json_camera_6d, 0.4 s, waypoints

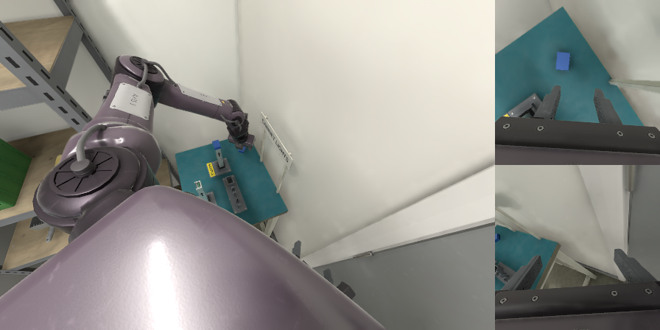R 198 289 543, 33 -24 92, 72 69 -8, 110. L -15 -90 876, 11 25 96, 95 27 -18, 50. Base. Head 40 56. Camera 794, 0 -56 -83
{"right": {"position": [0.198, 0.289, 0.543], "rotation": [0.608, -0.688, -0.395, 0.724, 0.685, -0.080], "gripper": 0.110}, "left": {"position": [-0.015, -0.090, 0.876], "rotation": [0.307, -0.928, 0.211, 0.946, 0.272, -0.176], "gripper": 0.050}, "base": [0.000, 0.000, 0.000], "head": [0.690, 0.977]}

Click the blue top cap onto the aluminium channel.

{"right": {"position": [0.198, 0.288, 0.542], "rotation": [0.610, -0.687, -0.395, 0.723, 0.686, -0.078], "gripper": 0.110}, "left": {"position": [-0.034, -0.098, 0.976], "rotation": [0.319, -0.927, 0.198, 0.941, 0.284, -0.186], "gripper": 0.050}, "base": [0.000, 0.000, 0.000], "head": [0.689, 0.977]}
